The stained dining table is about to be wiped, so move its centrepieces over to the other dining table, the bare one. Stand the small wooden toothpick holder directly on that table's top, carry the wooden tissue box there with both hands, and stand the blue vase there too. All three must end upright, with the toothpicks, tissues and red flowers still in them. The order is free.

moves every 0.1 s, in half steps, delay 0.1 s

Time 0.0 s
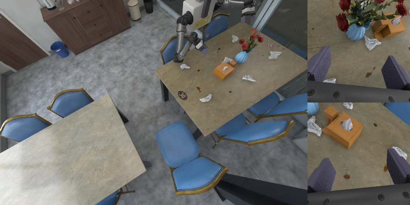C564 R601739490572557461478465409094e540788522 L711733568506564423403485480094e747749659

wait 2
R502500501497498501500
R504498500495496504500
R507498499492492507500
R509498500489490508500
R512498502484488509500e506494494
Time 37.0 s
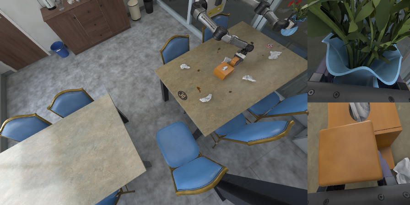C564 R682789489439564454439500579050e638732536 L821739558597503525525500403068e768742628

R494420506500490500500e466438475
R487444511499482502500
R480464516499474502500
R475480521500468500500
R473484520500466500500
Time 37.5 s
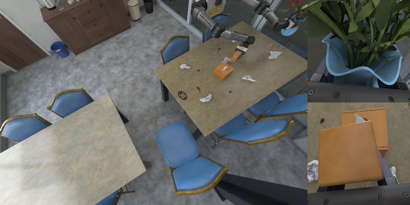C564 R679773492448564444427501568050e628718529 L821739558597503525525500403068e768742628

R473486520502464501500
R475486521502464501500
R474486522500466500500
R474486522500466500500
R475486521500466500500e446472491
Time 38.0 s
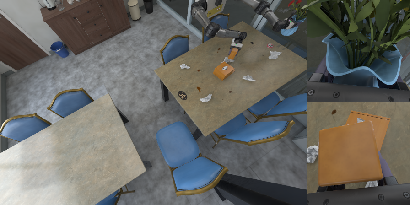C564 R672769498469564430409500541050e612711523 L821739558597503525525500403068e768742628

R478486520500468500500e451472494
R484490516500476500500
R490494510500486500500
R496498503500494500500
hold
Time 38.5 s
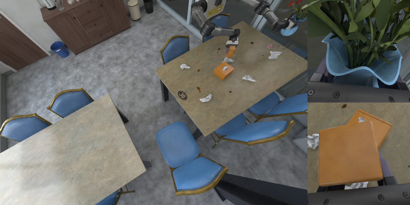C564 R667767503485564425402501520050e601706522 L821739558597503525525500403068e768742628

hold
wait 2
B500498500
B500494500
B500489500
R496498498 B500484500
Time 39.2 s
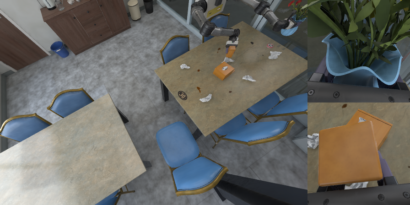C564 R667767502486564425402501519050e599706521 L821739558597503525525500403068e767742627

B500479500
B500475500
B500471500
B500467500
B500463500
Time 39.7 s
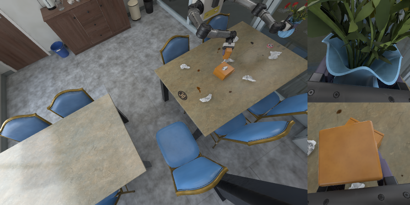C564 R656767496486564425402501519050e589705515 L810739552597503525525500403068e757742621

B500458500
B500454500
B500451500
B500448500
B500445501
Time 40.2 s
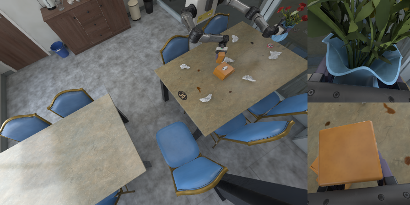C564 R636767484485564425402500519050e569705503 L790739540597503525525500403068e737742609

B500442501
B500439500
B500436500
B500433500
B500431500
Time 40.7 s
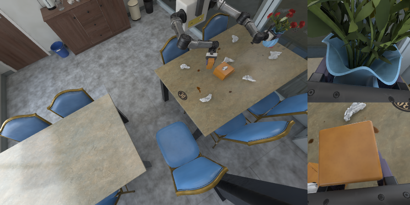C564 R609767468486564425402500519050e542705487 L763739524597503525525500403068e709742593

B500430500
B500428500
B500426500
B500425500
B499425501
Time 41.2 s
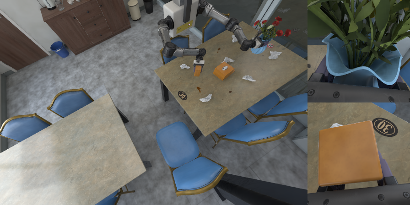C564 R576767448486564425402501519050e509705467 L730739504597503525525500403068e676742574

B499424501
B500424500
B500424500
B500424500
B500425500
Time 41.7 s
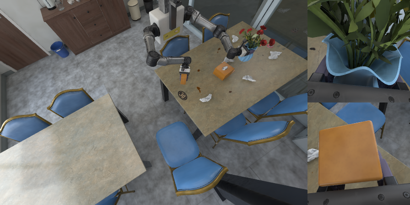C564 R541767427486564425402500519050e474705446 L695739483597503525525500403068e641742553

B500426500
B500427500
B499428500
B499430500
B500432501
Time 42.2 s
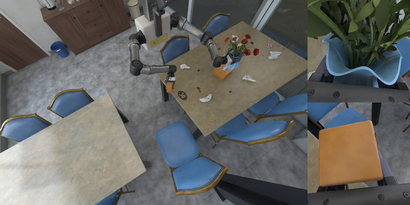C564 R507766407486564425402500519050e440705426 L661739463597503525525500403068e607742533

B500435501
B500437500
B500439500
B500442500
B500446500
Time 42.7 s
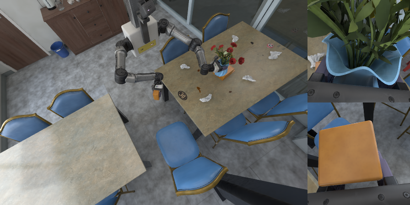C564 R477767389486564425402500519050e410705408 L631739445597503525525500403068e577742515

B499449500
B499452500
B500456500
B500460500
B500464500
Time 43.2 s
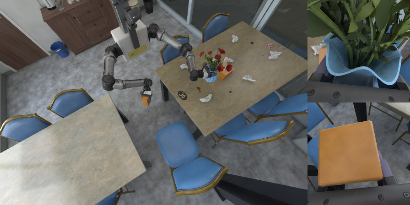C564 R453767376486564425402500519050e387705394 L607739432597503525525500403068e553742501

B500468500
B500472500
B500477500
B500481500
B500486500
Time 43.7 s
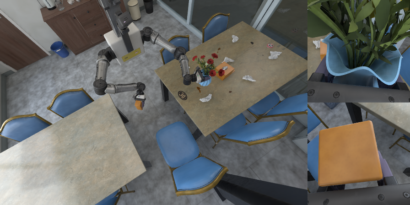C564 R439767367486564425402500519050e372705386 L593739423597503525525500403068e539742492

B500490500
B500495500
B500497500
B500496500
B500492500
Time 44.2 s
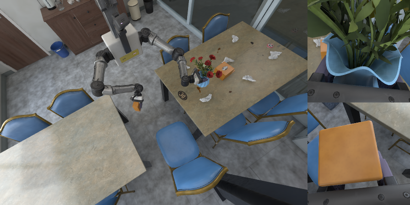C564 R435767364486564425402500519050e368705383 L589739421597503525525500403068e535742490

B500487500
B500482500
B500477501
B500473501
B500469500
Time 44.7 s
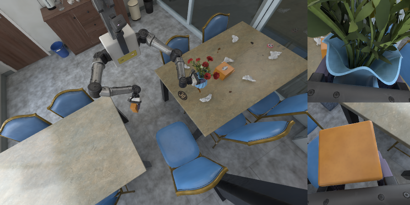C564 R429767361486564425402500519050e362705379 L583739417597503526526500403068e529742486

B499465500
B499461500
B500457500
B500453500
B500450501
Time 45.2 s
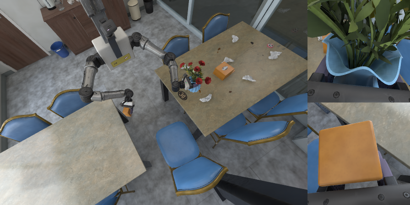C564 R412767351486564425402500519050e345705369 L566739407597503526526500403068e512742476

B500447501
B499443500
B499440500
B500438500
B500435501
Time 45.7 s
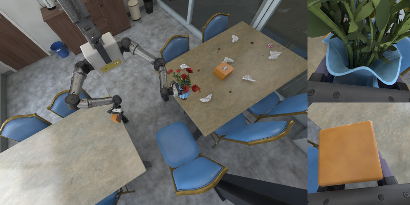C564 R387767336486564425402500519050e320705354 L541739393597503526526500403068e486742461

B499433501
B499431501
B500429500
B500427500
B499426500
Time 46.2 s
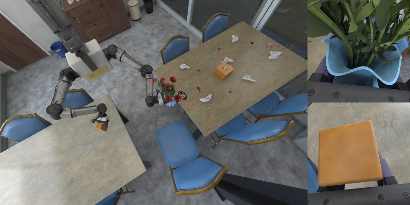C564 R356767317486564425402500518050e289705335 L510739374597503526526500403068e455742443

B499425501
B499425501
B499424501
B499424500
B499424500
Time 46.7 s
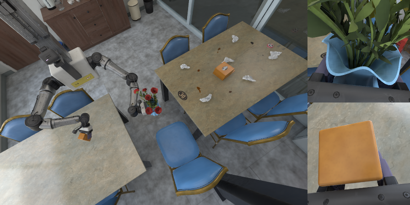C564 R322767297486564425402500518050e254705315 L475739354596503526526500403068e420742423

B499425500
B499425501
B499426501
B499427501
B499429500
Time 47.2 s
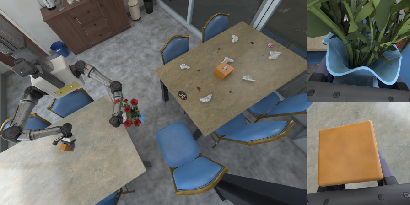C564 R287767276487564424402500518050e220705294 L440739333596503526526500404068e386742402

B499431500
B499432500
B499434501
B499437501
B499440500
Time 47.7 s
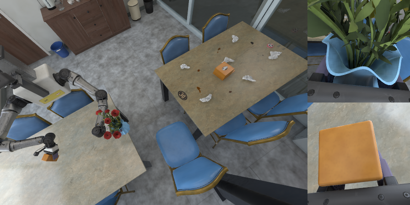C564 R255767257487564424402500518050e188705275 L408739315596503526527500404068e353742383

B499443500
B500446500
B500449501
B499453500
B499457500
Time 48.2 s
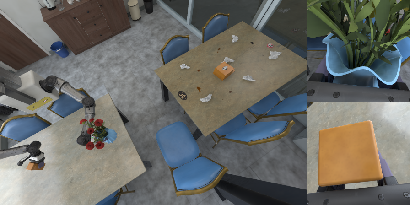C564 R229766241487564424402500518050e162705259 L382739299596503527527500404068e327742368

B499460500
B499464501
B500468500
B500473500
B499477500
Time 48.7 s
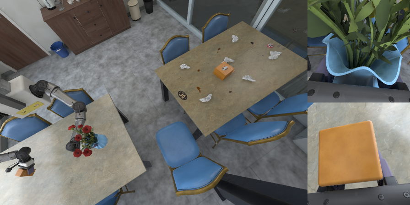C564 R211767230487564424402500518050e144705248 L364739289596503527527500404068e310742357

B499481500
B500488500
hold
hold
hold
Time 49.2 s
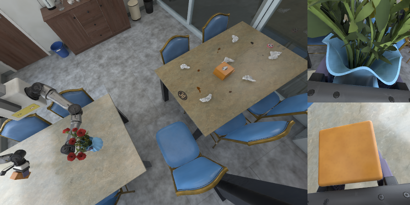C564 R203766226487564424402500518050e137705244 L357739284596503527527500404068e302742353

hold
hold
hold
hold
hold
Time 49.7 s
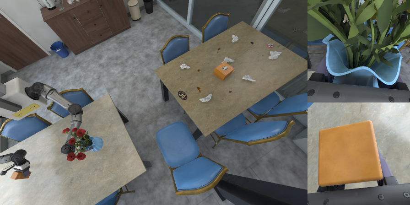C564 R204767226487564424402500518050e137705244 L357739285596503527527500404068e303742353

hold
R500502500500496500500 L490504490500506500500
R502508501500494500500 L478508481500512500500
R503516504500488500500 L459516466500522500500
R504520505500482500500 L444522453500530500500
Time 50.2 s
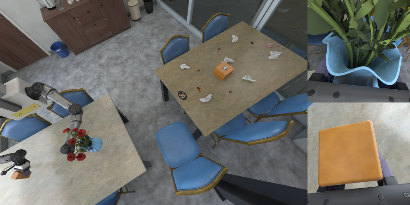C564 R204767226489564424401500515050e137706244 L355740283597503523523500403068e302743354

R504522505500480500500 L434526446500534500500
R504524505500480500500 L430528441500536500500
R504526505500478500500 L430528441500538500500
R506526506500478500500 L429528443500538500500
R506526506500478500500 L429528443500538500500
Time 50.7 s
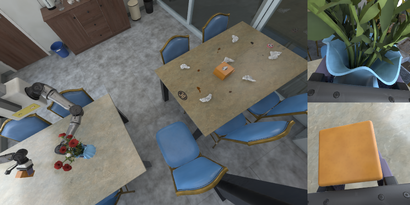C564 R206774228502564423400500497050e134708244 L338747268600503491491500400068e300748354

R506524506500478500500 L428528440500536500500
R504524505500478500500 L428528440500536500500
R504524505500480500500 L425528441500538500500
R506526506500480500500 L426528443500538500500e490506490
R507526508500478500500 L426528443500538500500
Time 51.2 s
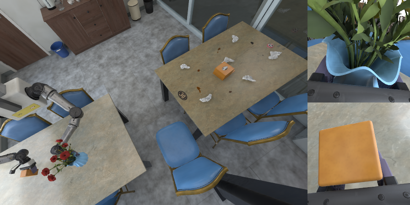C564 R207781229517564425403500477050e131711243 L318755253591503458458500409068e296753351

R505524507500478500500 L426526443500538500500
R504524505500478500500 L424528443500538500500
R504524505500478500500 L424528443500538500500
R503526506500478500500 L425528445500538500500
R505526507500478500500e484520500 L423528444502538501500e488506493
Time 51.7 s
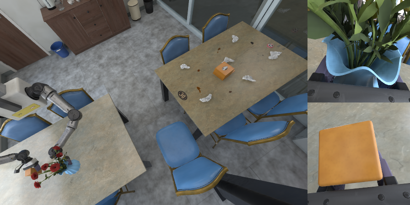C564 R208788231532564430409500458050e128714243 L298762237571503429429500429068e292756347

R505526507500480500500e478530502 L427530446502536501500e479504477
R504530505500482500500e483532502 L435534453500530500500e474506477
R503538504501486498500e490528501 L449540463500524500500
R501546503501492498500 L469548478500516500500
R501548503500496500500 L487548491
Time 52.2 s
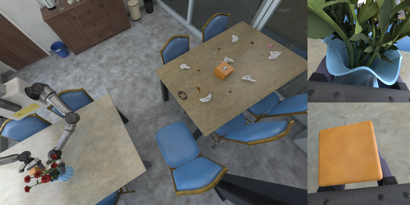C564 R210796233544564437418500443050e124721243 L279772224546504411411500454068e286758341

R502540501 L498540499500502500500
R502528501 L500528500
R501516498 L501516498
R500510500 L501508498
L500504500
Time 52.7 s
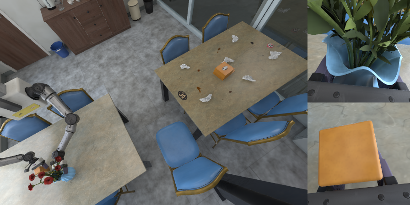C564 R210805233545564438419500441050e125728244 L278781223543504410410500457068e282762341

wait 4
R498506499500500500540 L501504503500500500526
R498506499500500500540
R498506499500500500540
R498506499500500500540
R498506499500500500540
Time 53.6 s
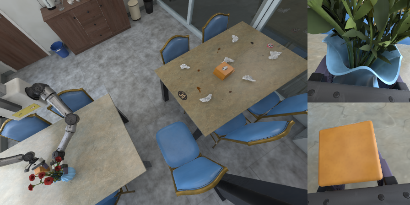C564 R210805233545564438419500441050e125728244 L278781223543504410410500457073e282762341

R500500500500500500535
R501498498 L501498498
hold
hold
hold
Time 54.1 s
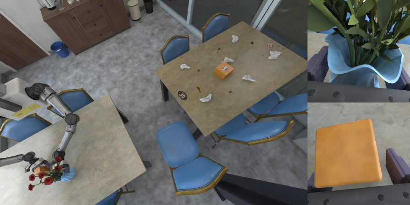C564 R210806233545564438419500441094e125728244 L278782223543504410410500457094e282762341

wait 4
L499500502
L493500512
L486500529
L475500555
L464498578
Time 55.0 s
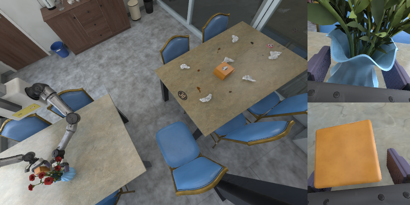C564 R210806233545564438419500441094e125728244 L276781228543504410410500457094e283763343

R498498504 L455496594e532514559
R496494507 L452496599e529514559
R490486515 L451496601e523518558
R482476524 L452498599e519520556
R475468532 L461496595504500502500e521512553
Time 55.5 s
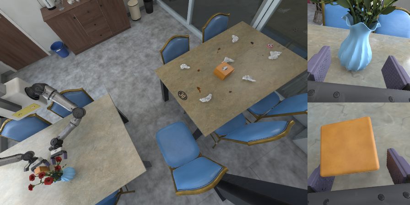C564 R208804235545564438419500441094e124727244 L263780253543504410410500457094e291768358

R474462536 L473492586510502508500
R478458536502500501500 L494488574517504514500
R484456533503498499500 L511486563523504520500
R495456529506492497500 L523484558526504523500
R504452525512488495500 L526482557528504524500
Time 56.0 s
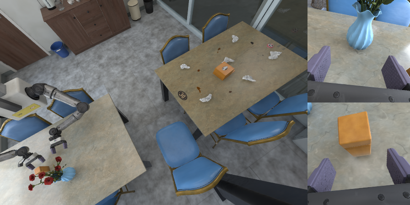C564 R203793244546565440420501440094e118722243 L260778274539522411409495459094e299766372

R509450521514488496500 L524482556529504525500
R514450519515486494500 L521482557529506525500
R517450519515486494500 L523482558529506525500
R514448519515484494500e488454505 L523482558529504525500
R514450519515486494500 L521484557529504525500
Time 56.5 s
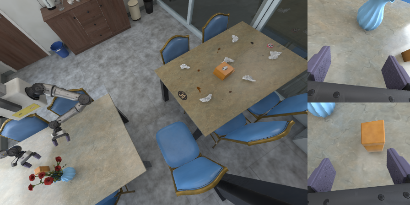C564 R206779250556569455428513431094e112713244 L267773290526553419409485460094e310753385

R514454517515486494500 L519484552526504523500
R511464513511490497500 L515488540520504518500
R507476508505494498500 L510492528514502512500
R503488504503496499500 L504498514508502507500
L501498503
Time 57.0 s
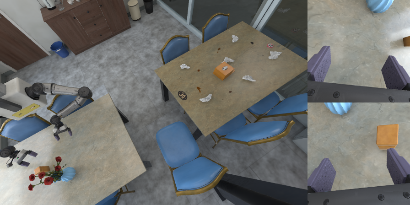C564 R208770254563571467436522427094e109703245 L271770301514570430411477459094e315741397

hold
hold
hold
B500503500
B500507500
B500512500
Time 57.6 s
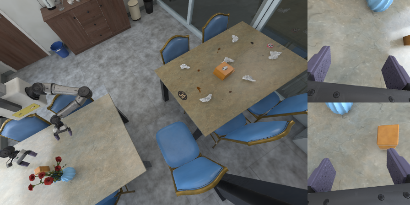C564 R209770254563571467436523426094e109703245 L271770301513570430411477460094e315741397

B501517500
B501523500
B500528500
B500532500
B501537500
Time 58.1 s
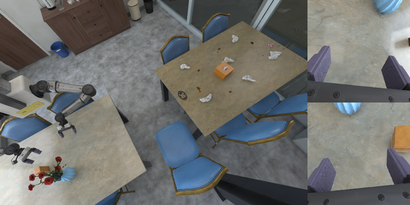C564 R219770260563571467436523426094e118703251 L281770307514570430411477460094e324741402

B501541499
B501546499
B501550500
B501554500
B501557500
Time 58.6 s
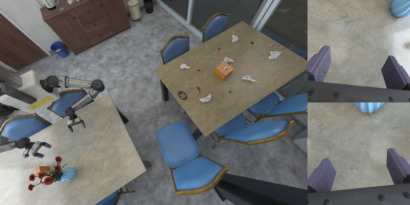C564 R239770272563571467436523426094e138703262 L302770319514571430411477460094e344741414

B501560500
B501563500
B501567499
B501569499
B501571500
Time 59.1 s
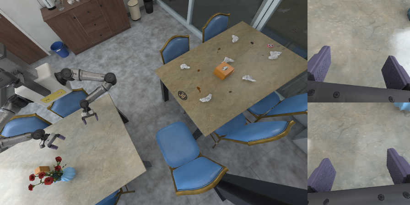C564 R268770289563571467436523427094e166703279 L331770336513570430411477460094e372741431

B501572500
B501573499
B501575499
B501576500
B501575500
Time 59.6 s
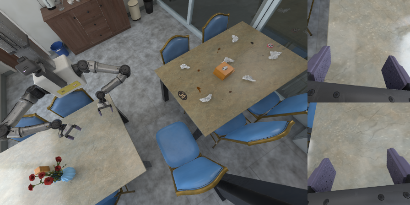C564 R302770310563571467436523427094e199703299 L365770357513570430411477460094e406741450

B501575500
B501575499
B501574499
B501573500
B501571500
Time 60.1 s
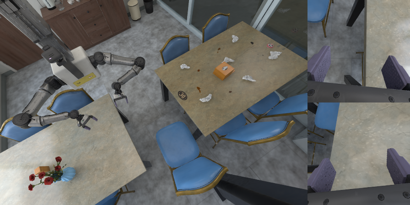C564 R337770330563571467436523427094e234703320 L400769377513571430411477460094e441741471

B501569500
B500567499
B500565499
B501562500
B501558500
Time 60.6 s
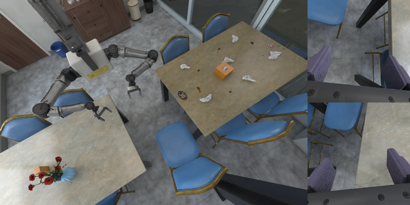C564 R368770349562571467436523427094e265703339 L431770396513571430411477460094e473741490

B501554500
B500551500
B500547500
B501543499
B501538499
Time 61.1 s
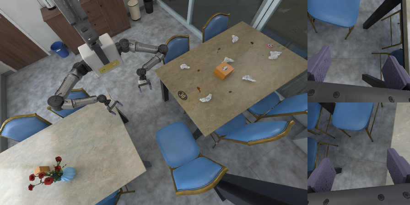C564 R392770364562571467436523427094e290703354 L455770410513571430411478460094e498741504

B500534500
B500529500
B500524500
B500519500
B500513500
